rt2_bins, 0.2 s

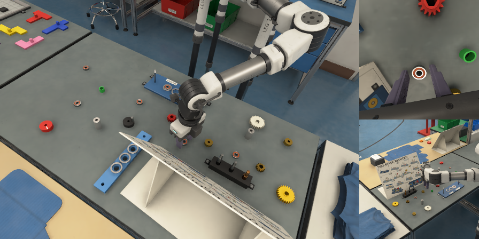R 739 119 14, 0 -1 -100, -97 23 -1, 38. Base. Camera 1132 273 662, -56 -26 -79, -52 85 9

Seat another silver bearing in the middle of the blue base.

0 128 128 129 128 128 128 254 128 128 128
